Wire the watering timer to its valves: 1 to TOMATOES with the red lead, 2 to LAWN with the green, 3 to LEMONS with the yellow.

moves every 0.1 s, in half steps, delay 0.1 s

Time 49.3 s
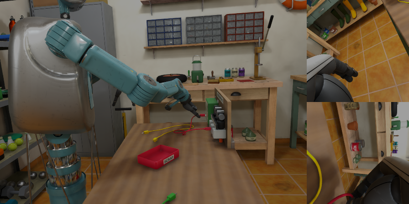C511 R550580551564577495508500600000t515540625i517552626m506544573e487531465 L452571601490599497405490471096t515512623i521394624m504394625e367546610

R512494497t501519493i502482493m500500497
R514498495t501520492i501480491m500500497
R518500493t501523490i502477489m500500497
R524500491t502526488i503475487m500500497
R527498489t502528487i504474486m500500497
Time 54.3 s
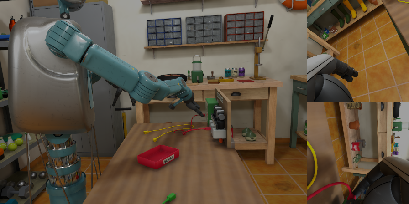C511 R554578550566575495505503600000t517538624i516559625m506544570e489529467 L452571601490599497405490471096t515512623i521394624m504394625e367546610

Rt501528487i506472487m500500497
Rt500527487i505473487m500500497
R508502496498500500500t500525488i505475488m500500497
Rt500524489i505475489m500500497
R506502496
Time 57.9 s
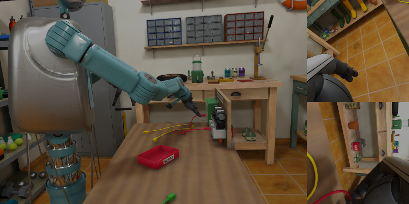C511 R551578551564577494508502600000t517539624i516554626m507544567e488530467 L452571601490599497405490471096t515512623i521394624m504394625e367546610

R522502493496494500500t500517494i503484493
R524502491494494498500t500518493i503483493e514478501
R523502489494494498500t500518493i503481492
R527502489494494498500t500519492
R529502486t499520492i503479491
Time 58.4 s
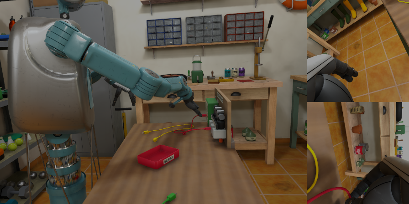C511 R553578550564577495501505600000t520540624i520555626m507544567e490527467 L452570601490599497405490471096t515512623i521394624m504394625e367546610

Rt497520492i498478490m500500499
R521506489498500498500t496521492i498476489
Rt498521491i503475488
Rt499523490i504474488m500500499
R525504489500504498500i504473487
R516504493504510498500i505475488m500500498
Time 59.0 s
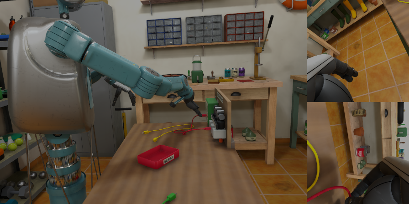C511 R553578550563578495499507600000t519541624i516555626m507544566e491525467 L452570601490599497405490471096t515512623i521394624m504394625e367546610

R506504496506518496500t498520492i504478490m500501498
R498504498508520496500t498518493i503480491
R492502500508518498500t499516493i503481492
R492502500t500515494i503482493m500500499
R492504500502504500500t499513495i498483493
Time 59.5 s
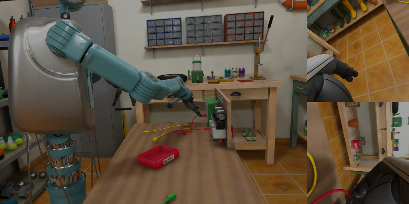C511 R552578550564577492511501599000t517542624i521555626m507545563e488529467 L452571601490599497405490471096t515512623i521394624m504394625e367546610

Rt501506498i493494497
Rt502502500i495498499m500499502
Ri499496499m500499503
Ri500497499m500499504
Rt506504499i500496498
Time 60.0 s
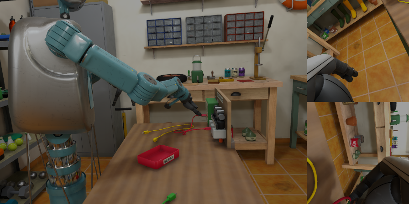C511 R550578551564577492513500599000t510544623i518550625m507544564e487531467 L452571601490599497405490471096t515512623i521394624m504394625e367546610

R500500500t506505499i500495498
Rt506506498i500493497
Ri501494498
Rt506504499i501496498
Ri501496499
R504502498t506500500i500500499m500500502
R508502496t505492501i498508500m500500505
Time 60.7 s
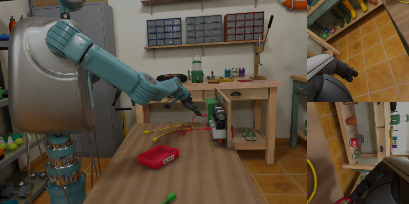C511 R550578551564577492513500599000t510543623i517550625m507544567e487531467 L452571601490599497405490471096t515512623i521394624m504394625e367546610

Rt505486502i498514501m499500506
Rt505484502i498515501m499500505
Ri498514501m500500502
R504498500500500500500t500495500i498514501m500500501
R504498502t500499500i498514502m500500501
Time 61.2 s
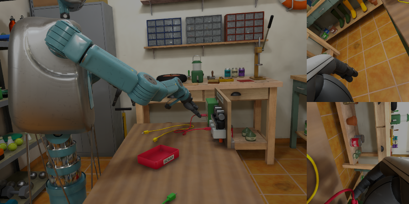C511 R551579550563577491513501599008t516528625i516559624m506544574e487531466 L452571601490599497405490471096t515512623i521394624m504394625e367546610

R504496504i498514502
R498480506500500504500i497514503
R490462507502500508500i497515503
R480438509505500512500
R471416512505500516500i498506501
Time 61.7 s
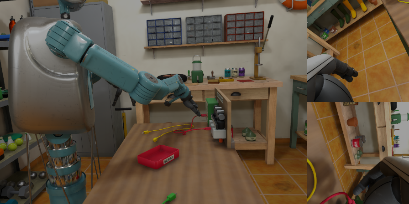C511 R549574550560579492513500599015t515528625i514572626m506544574e488530466 L452571601490599497405490471096t515512623i521394624m504394625e367546610

R464412504501500520500i501494499
R462406504501500522500i501491499
R462404504503500524500
R462404504503500524500
R462404504501500524500
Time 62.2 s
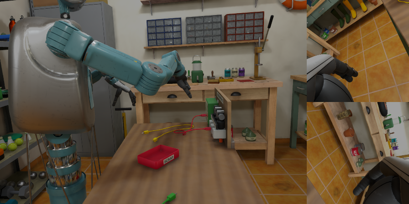C511 R539551552545589494513500599013t515528625i515567626m506544574e493522464 L452571601490599497405490471096t515512623i521394624m504394625e367546610

R460404504501500524500i500499500
R462406504503500524500
R462406504503500522500
R466414506501500520500e513452517
R472428503501500518500
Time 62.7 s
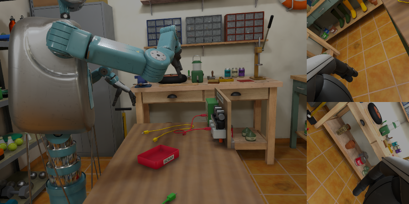C511 R528526553526597497513500599012t515528625i515566626m506544574e498511468 L452571601490599497405490471096t515512623i521394624m504394625e367546610

R480450503501500514500
R486468503500500508500
R494484500500500504500
hold
hold
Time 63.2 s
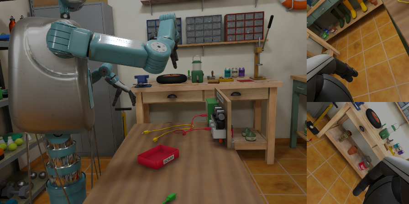C511 R524517554517598497513500599012t515528625i515566626m506544574e499504471 L452571601490599497405490471096t515512623i521394624m504394625e367546610

hold
hold
R500500500 B499498500
B496491500
B492481500
B487470500
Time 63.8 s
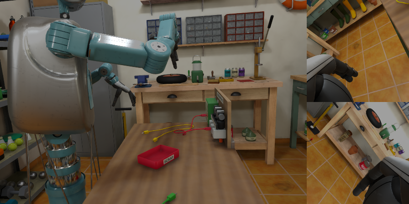C511 R524517551517598497513501599012t515528625i515566626m506544574e499504469 L452571599490599497405489471096t515512623i521394624m504394625e367546608

B482460500
B479453500
B477447500
B475443500
B474441500
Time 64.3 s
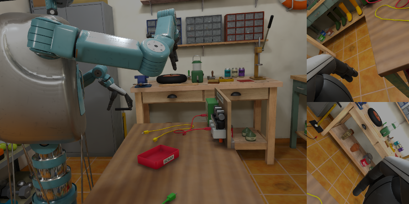C511 R521517525517598497513501599012t515528625i515566626m506544574e496504445 L449571572490599497405490471096t515512623i521394624m504394625e364546584

B474441500
B475444500
B477448500
B480454500
B484462500
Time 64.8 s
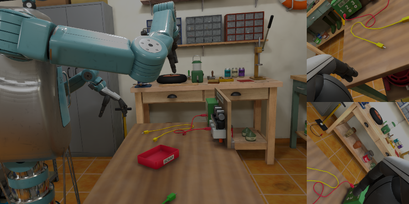C511 R517517491517598497513500599012t515528625i515566626m506544574e492504411 L445571539490599497405490471096t515512623i521394624m504394625e360546550

B487471500
B492481500
B496491500
hold
hold
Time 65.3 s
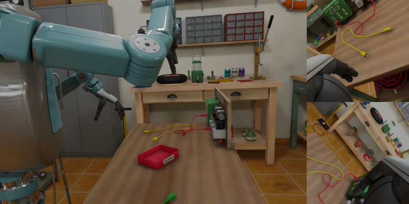C511 R516517478517598498513500599012t515528625i515566626m506544574e491504395 L443570526490599497405490470096t515512623i521394624m504394625e358546535

hold
hold
hold
hold
R501504482500496498500
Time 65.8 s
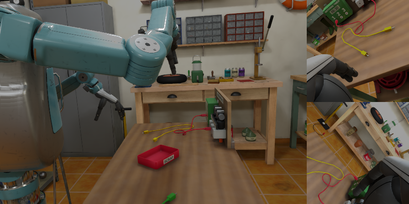C511 R516517479517598497513501599012t515528625i515566626m506544574e491504396 L444571526490599497405490471096t515512623i521394624m504394625e358546535

R502510458500490496500
R502514434500484494500
R502516418500482492500
R501516404499478490500
R502516396499476490500
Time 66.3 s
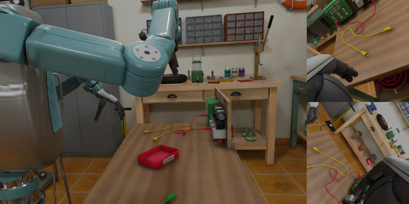C511 R516520464523597499501500600012t515528625i515566626m506544574e491508384 L444571526490599497405490471096t515512623i521394624m504394625e358546535

R504514394499476490500
R504514394501476490500
R502512392501474490500
R502512392501474490500
R504514392501474490500
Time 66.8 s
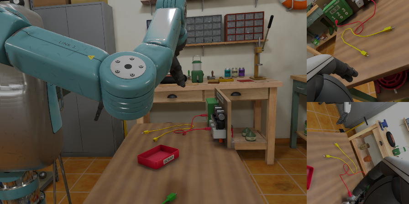C511 R517523436532594507479500598012t515528625i515566626m506544574e485513358 L443571526490599497405490471096t515512623i521394624m504394625e358546535

R504518394503474490500
R504520394503474490500
R504524394503474490500
R504530396505472490500
R505538398505470490500
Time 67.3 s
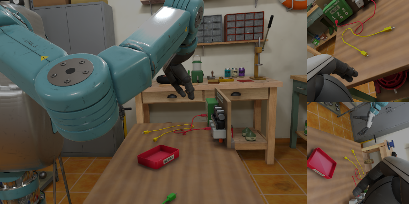C511 R517528409538590519457500590012t515528625i515566626m506544574e471513334 L443571526490599497405490471096t515512623i521394624m504394625e358546535

R505548402505470488500
R503558408507470488500
R504568416507470490500
R504578426507470490500
R503590440507470490500
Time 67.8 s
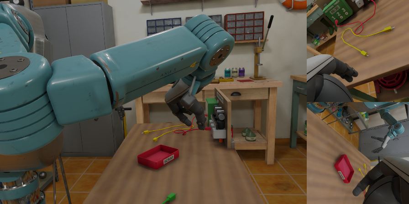C511 R518540387540585534436500577012t515528625i515566626m506544574e457511321 L443571526490599497405490471096t515512623i521394624m504394625e358546535

R503596452508472492500
R502602464508474494500
R503602474508476494500
R501594484506480494500
R502580492504486494500
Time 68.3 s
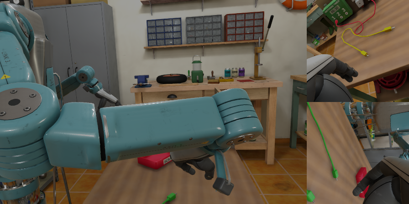C511 R518568375535578551418499558012t515528625i515566626m506544574e455521325 L444571526490599497405490471096t515512623i521394624m504394625e358546535

R502556496502490496500
R500536498502494498500
R500516500
hold
R500500500498500500500
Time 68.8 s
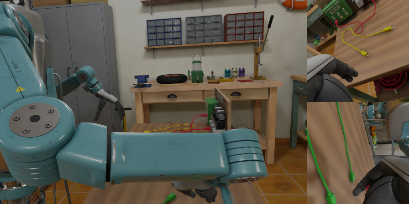C511 R518578374534576555415500552012t515528625i515566626m506544574e457527330 L444571526490599497405490471096t515512623i521394624m504394625e358546535

hold
hold
R502514500
R502530502500502500500
R502542502
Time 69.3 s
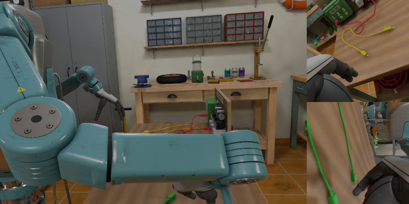C511 R518580374534577555415500552012t515528625i515566626m506544574e457527331 L443571526490599497405490471096t515512623i521394624m504394625e358546535

R502544500500502500500
R500534500
R500520500500502500500
R500510500
hold
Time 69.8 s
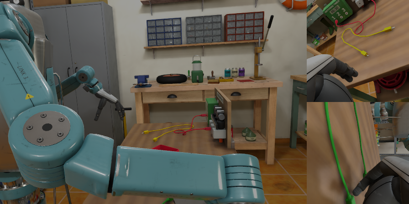C511 R519588375534577554416500554012t515528625i515566626m506544574e458530335 L444571526490599497405490471096t515512623i521394624m504394625e358546535

hold
Rt500503500i500497500
Rt500505500i500494500
R500502500t500505500
Rt501505500i501494500
Rt501505500i501493500
Rt500505500i501493500
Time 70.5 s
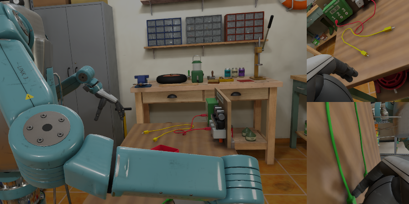C511 R519589375534577554416500554005t515532625i515561626m506544574e458530335 L443571526490599497405490471096t515512623i521394624m504394625e358546535

Rt500505500i501492499
Rt500504498i501493497
Rt501511496i502487495m500500497
Rt502517493i503481492
Rm500500497
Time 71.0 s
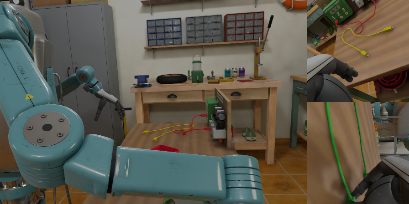C511 R519589375534577555416500554001t515535624i516558626m506544574e458530335 L443571526490599497405490471096t515512623i521394624m504394625e358546535

R500494500t502517494m500500497e502492492
R500484500m500500497
R502468500t502514495i503484494m500500497
R500456500t501509497i502489496m500500497
R500448500t501507498i502491497m500500497
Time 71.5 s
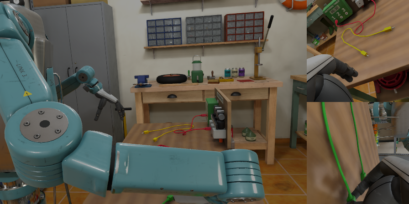C511 R519587375534577554416500554000t515536624i516558626m506544569e458528333 L444571526490599497405490471096t515512623i521394624m504394625e358546535

R500450500m500500497
R500460500m500500497
R500474500i501491497m500500497
R500486500
hold
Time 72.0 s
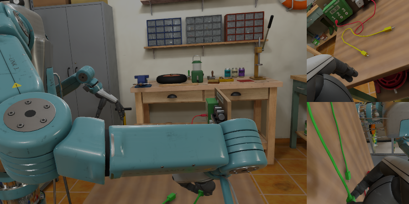C511 R519575375535577554416500554001t515535624i516557626m506544565e457525329 L443571526490599497405490471096t515512623i521394624m504394625e358546535

hold
hold
R501496520500506500500
R502490544500514500500
R502486570500520500500
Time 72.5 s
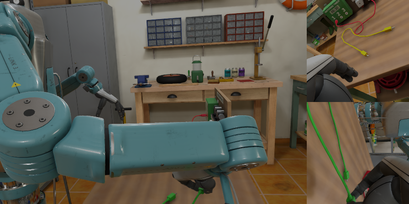C511 R519574375535577554416500554001t515535624i516557626m506544564e456525328 L443571526490599497405490471096t515512623i521394624m504394625e358546535

R503486588500524500500
R503486602500528500500e497516510
R502490610500528500500t501511497i501490497m500501499e503518518
R502490614502526500500t502512496i502488496
R502494616502524500500t502514495i502486495
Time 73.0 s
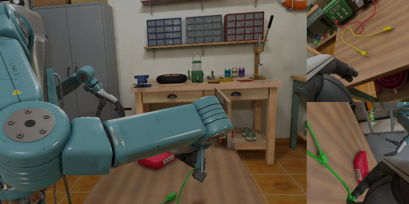C511 R521570398546577544430500572001t515535624i516557626m506545563e455528330 L443571526490599497405490471096t515512623i521394624m504394625e358546535

R502496614502524498500t502515495i503484494
R502498614500524498500t502516494i503482493
R502500614500526500500t502517494
R502502616502526500500
R502504616502524500500
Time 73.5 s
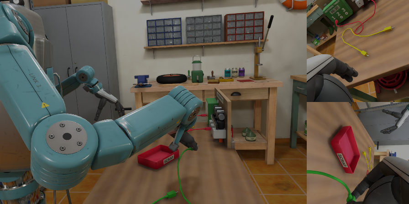C511 R522570428555577533448500585001t515536624i516557626m506545563e460536344 L443571526490599497405490471096t515512623i521394624m504394625e358546535

R504504614500524500500
R506506614500526500500
R508510614500528500500
R510514614500530500500
R514518611500532500500
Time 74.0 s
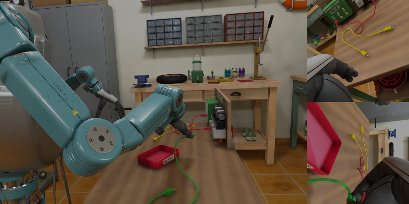C511 R524571458561577520469500595001t515536624i516557626m506545563e465544369 L443571526490599497405490471096t515512623i521394624m504394625e358546535

R520522603500536500500e496500614
R523526591500538498500
R523524565500534498500
R522522539498528500500
R517518515498520500500
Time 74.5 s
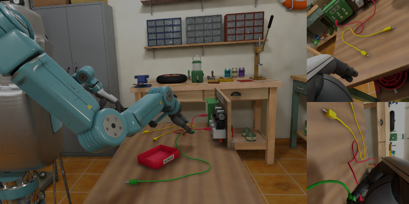C511 R529576481564576503496499600001t515536624i516557626m506545563e463545397 L444571526490599497405490471096t515512623i521394624m504394625e358546535

R512514503500512500500e503494512
Rt502514495i503484494
Rt502509497i502489496
Rt501508498i501491497
hold
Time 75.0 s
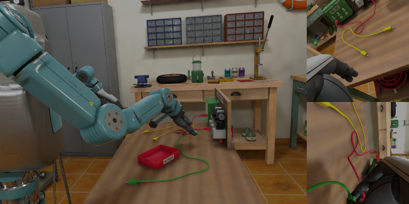C511 R532579484564576495509500600001t515536624i516557626m506545563e463543402 L444571526490599497405490471096t515512623i521394624m504394625e358546535

hold
R514500497500502500500
R530498494500502502500e522482501
R542498494500504502500e534470502
R544498492500504502500e532470506
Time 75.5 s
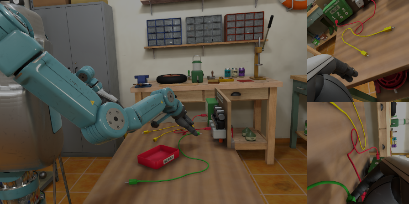C511 R534579484564577494509500600002t515535624i516557626m506545563e465542402 L443571526490599497405490471096t515512623i521394624m504394625e358546535

R534498494500504502500e521478509
R522498497500502502500
R510500499
R504500500
hold
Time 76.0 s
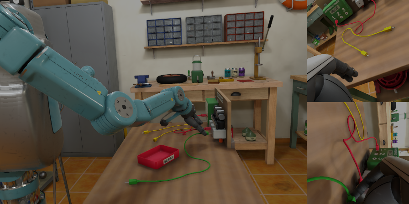C511 R543578482562578492512500599002t515535624i516557626m506545563e470536404 L443571526490599497405490471096t515512623i521394624m504394625e358545535

hold
R500500500500502500500
R502498502500504498500
R504498502
R506500500
R506500500
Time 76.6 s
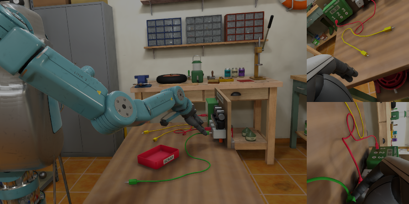C511 R543578482563577491514500599002t515535624i516557626m506545563e470536404 L443571526490599497405490471096t515512623i521394624m504394625e358545535

R506500500
R506500500
R506500500e510492497
hold
R504500498
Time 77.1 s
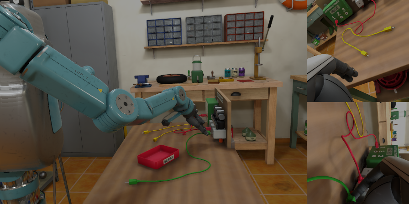C511 R545578482563577491514500599001t516535624i516557626m506545563e471535405 L443571526490599497405490471096t515512623i521394624m504394625e358546535

Rt501511497i502490497
Rt501513496i502489496
Rt501514495i502487495
Rt502520493i503480492
R504500498t503528488i505472487
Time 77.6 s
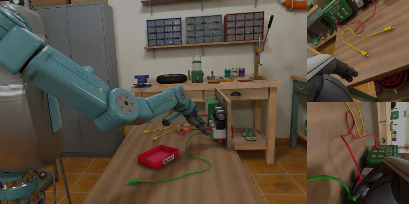C511 R545578482563577491514500599001t516535624i516557626m506545563e471535404 L443571526490599497405490471096t515512623i521394624m504394625e358546535

R506502498t503528487
R508502496i506472486
R508502496
R510500495
Rt501517494i503482493
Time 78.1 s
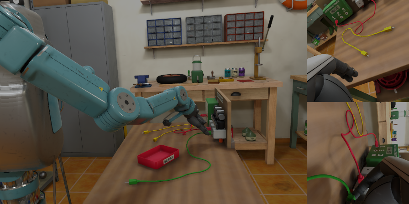C511 R545578482563577492514500599000t516537624i516557626m506545563e472534404 L443571526490599497405490471096t515512623i521394624m504394625e358546535

R506500498t500503499i500497499
R504502498t500499500i500501500
R502502498t500499500i500501500
R498502498t500498500i500501500
R494500500500498500500t500498500i500502500
